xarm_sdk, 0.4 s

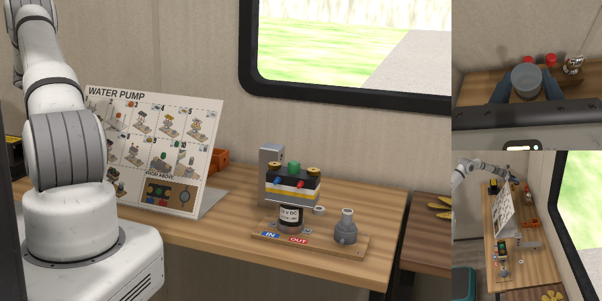R 697 541 185, 86 4 -51, 3 -100 -3, 45. Base. Camera -508 -542 566, 85 40 -33, 43 -90 1
arm.set_servo_cartesian([696.7, 541.4, 184.8, -176.7, -59.3, -1.3])
arm.set_gripper_position(351)
base.move(0.0, 0.0, 0.0)

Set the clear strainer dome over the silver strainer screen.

arm.set_servo_cartesian([711.2, 514.3, 296.0, -174.8, -59.8, -3.4])
arm.set_gripper_position(269)
base.move(-0.2, 0.0, 0.0)
